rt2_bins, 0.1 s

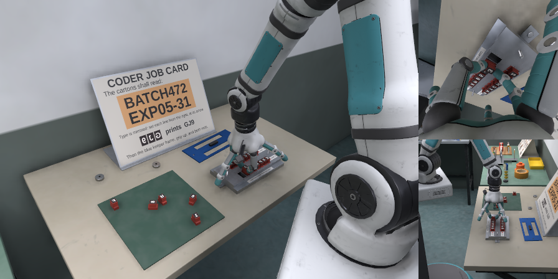R 342 -281 48, -11 -16 -98, 72 -69 3, 85, tips 0 -17 147, 112 -36 129, 11 14 148, -69 95 129, -112 -36 129. Camera 174 427 604, 33 -77 -55, -90 -43 6

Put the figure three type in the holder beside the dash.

0 129 128 128 128 128 128 121 128 128 128 128 128 128 128 128 128 128 128 128 128 128 128
